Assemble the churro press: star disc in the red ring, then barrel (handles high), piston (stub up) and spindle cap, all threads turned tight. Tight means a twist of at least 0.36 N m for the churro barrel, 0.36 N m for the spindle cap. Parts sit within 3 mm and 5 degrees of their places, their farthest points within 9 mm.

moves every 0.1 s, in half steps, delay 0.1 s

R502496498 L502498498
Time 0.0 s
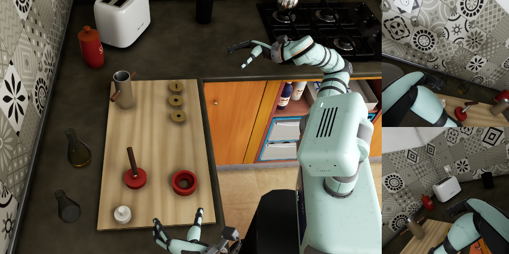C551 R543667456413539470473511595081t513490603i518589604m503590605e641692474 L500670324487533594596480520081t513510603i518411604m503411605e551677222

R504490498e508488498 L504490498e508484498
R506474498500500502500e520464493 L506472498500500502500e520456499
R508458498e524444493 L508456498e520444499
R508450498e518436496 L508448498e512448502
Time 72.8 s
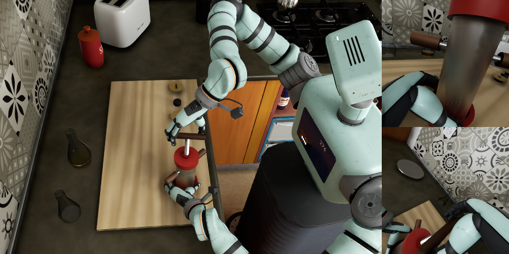C551 R505669378502600493404500473062t507503604i518577605m505578606e531627463 L504729379518554582598500479072t513506604i519423606m505421606e571714286

R500498500494534500500 L502506502500496502500
R500496500494534500500
R500498502496528500500
R500498502498520500500t507499501
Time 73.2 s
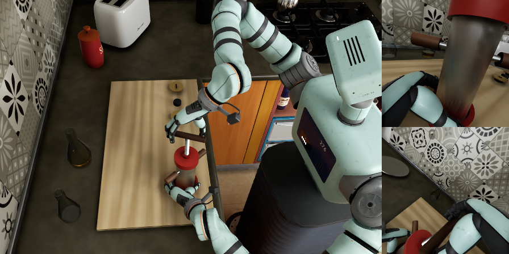C551 R504669378500599488400500495063t505502604i518577605m506578605e534623460 L504729379517554582598500480072t513506604i519424606m505421606e571714286

R500496500498516500500t508502501i500496500m497496500
R500498502498514500500t509499501i500501500m496500500
R502498502500496500500 L502498500500500500500t500458499i498527497
hold
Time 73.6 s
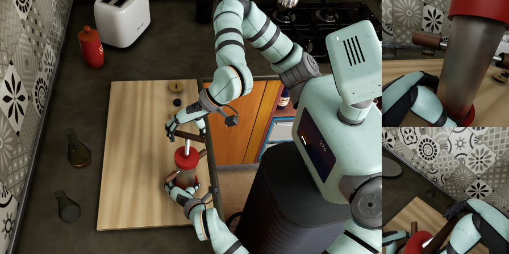C551 R504669378499599487400499502063t503502603i518576605m507578606e535621458 L504729379518555582598499479072t513506604i519423606m504421606e571714286

hold
hold
Rt507509501i500490500m498490500 L502500500
R502498502500510500500 Lt503458500m499515498
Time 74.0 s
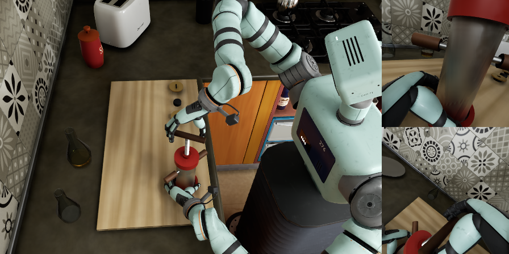C551 R504669378500599487400499498064t506501604i518578605m506577606e534622459 L504729379519555582598499478072t511507604i519423606m504421606e571713286

R502498502498520500500t507502501i500501500m498498500
R502498502496528500500t507499501i500507500m497502500
R502498502496532500500
R500498502498526500500 Lt505456499m500514498
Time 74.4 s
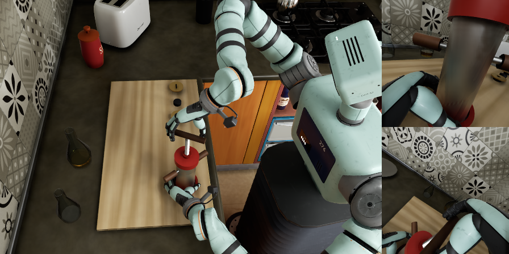C551 R504669378498599485401499512063t502501603i518576606m508578606e536620457 L504729379519555582597499478072t511507604i519423606m503422606e570713286

Lt506457500
R502498502t512512501i500490499m496489499
Rt512514501i500488499m496488499
Rt512504502i499500500m495499500
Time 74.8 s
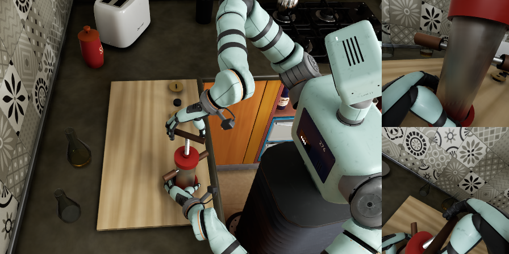C551 R504669378497599485402500518058t500503603i518572605m508576605e537618455 L504729379520555581597499477072t511507604i519423606m503421606e570713286

R502498502498500500500t512501502i500507501m495501500
R502498502498488500500t512500502 Lt507457500i497529497
R502498502500478500500i500504500
R502498502500472500500t510506501i500493499m496493500 L502498500
